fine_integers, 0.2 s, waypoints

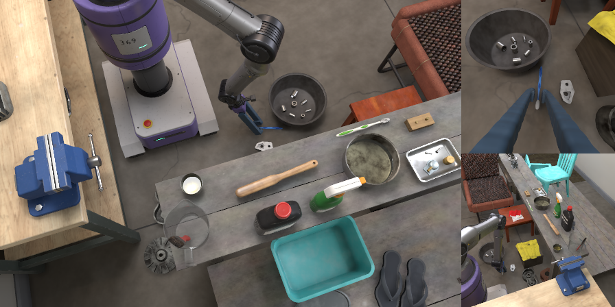R 315 458 28, 12 35 -93, 95 -31 0, 26. Camera 1000 100 1793, -31 9 -95, 30 95 -1
31460,45838,2840,-23360,-16921,-4507,2600

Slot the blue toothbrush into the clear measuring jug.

31461,45835,2818,-23356,-16915,-4527,1600
